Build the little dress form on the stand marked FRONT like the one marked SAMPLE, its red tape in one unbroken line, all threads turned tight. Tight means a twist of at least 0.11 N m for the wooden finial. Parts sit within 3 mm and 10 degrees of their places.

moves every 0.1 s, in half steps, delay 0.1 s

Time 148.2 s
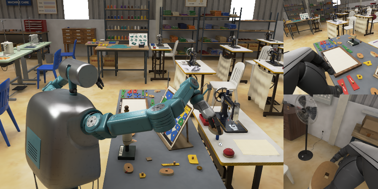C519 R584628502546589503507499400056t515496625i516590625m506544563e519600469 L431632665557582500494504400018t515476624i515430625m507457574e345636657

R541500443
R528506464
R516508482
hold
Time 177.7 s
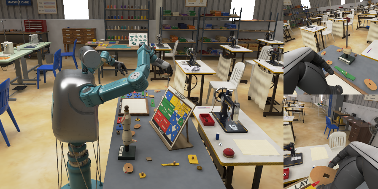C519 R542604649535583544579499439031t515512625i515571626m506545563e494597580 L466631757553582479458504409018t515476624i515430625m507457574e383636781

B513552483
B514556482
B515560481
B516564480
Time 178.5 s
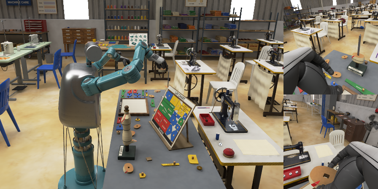C519 R538604685540583539572499430031t515512625i515571626m506545563e483597621 L475632800550582473448504415018t515476624i515430625m507457574e396636833

B518570478
B518569478
B517568478
B517567479
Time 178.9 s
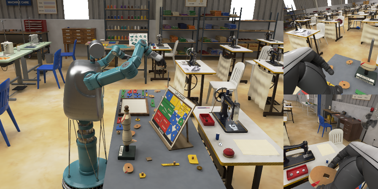C519 R538604706542583536567499426031t515512625i515571626m506545563e479597646 L483632825548582470442504418018t515476624i515430625m507457574e406636864

B516565480
B515561481
B515558482
B514554483
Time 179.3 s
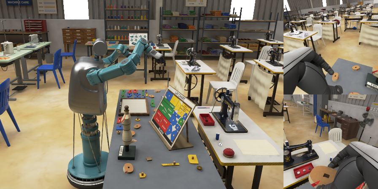C519 R539604726544583534562499422031t515512625i515571626m506545563e476597669 L491632848546582467437504422018t515476624i515430625m507457574e417636891

B512549484
B511544486
B510540488
B508534490
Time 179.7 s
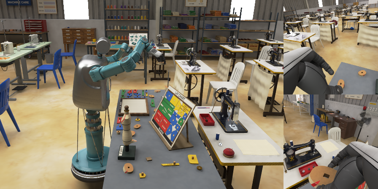C519 R541604741546583531558499419031t515512625i515571626m506545563e476597687 L499632865544582465434504425018t515476624i515430625m507457574e427636912

B506528491
B505521493
B504515495
B502509497
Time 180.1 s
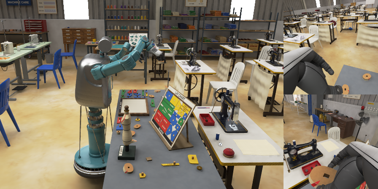C519 R542604750547583530556499417031t515512625i515571626m506545563e475597698 L504632875544582464432504427018t515476624i515430625m507457574e433636924

hold
hold
hold
hold
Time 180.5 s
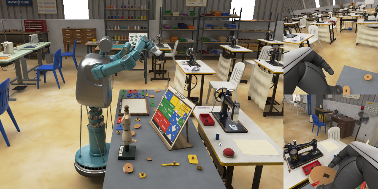C519 R542604751547583530555499417031t515512625i515571626m506545563e475597700 L504631877543582463431504427018t515476624i515430625m507457574e434636926

hold
hold
hold
R502510501
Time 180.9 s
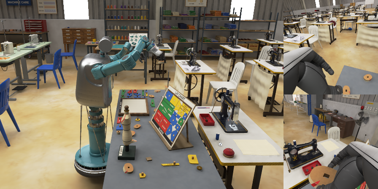C519 R543604751547583530555499417031t515512625i515571626m506545563e475597700 L505631877543582463431504427018t515476624i515430625m507457574e434636926

R503522503
R508540506500496500500
R512556513500490500500
R519568527500478500500
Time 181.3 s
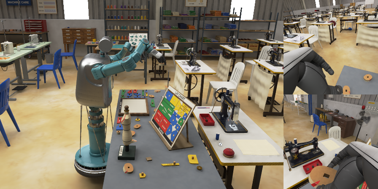C519 R544610752546583531557499418031t515512625i515571626m506545563e476599699 L505631877543582463431504427018t515476624i515430625m507457574e434636926

R526572540500466500500
R528562553500456500500e506536492
R532546561501452498500
R531530566503450500500
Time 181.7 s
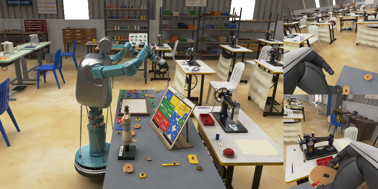C519 R549624762537583542576499435031t515512625i515571626m506545563e478608697 L505631877543582463431504427018t515476624i515430625m507457574e434636926

R532520567503448500500
R532512567501448498500
R531506568501448498500
R531500571503450500500
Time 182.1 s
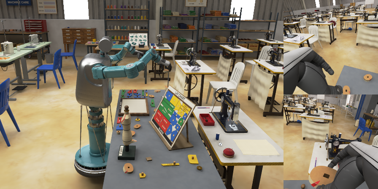C519 R555628776519583553595499468031t515512625i515571626m506545563e481613701 L505632877543582463431504427018t515476624i515430625m507457574e434636926

R531496571503454500500
R530494567503464497500
R523494559501476498500
R516496543501488498500e509492542
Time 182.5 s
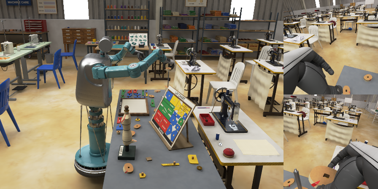C519 R561628791502582557600499497031t515512625i515571626m506545563e486615713 L505632877543582464431504427018t515476624i515430625m507457574e434636926

R511498528
R505500512
hold
hold
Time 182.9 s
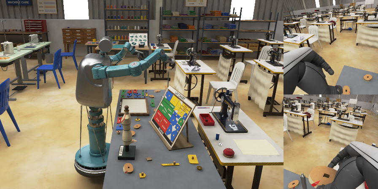C519 R562628796501582557600499501031t515512625i515571626m506545563e488614720 L505631877543582463431504427018t515476624i515430625m507457574e434636926

hold
R500502506
R501504517
R503508531
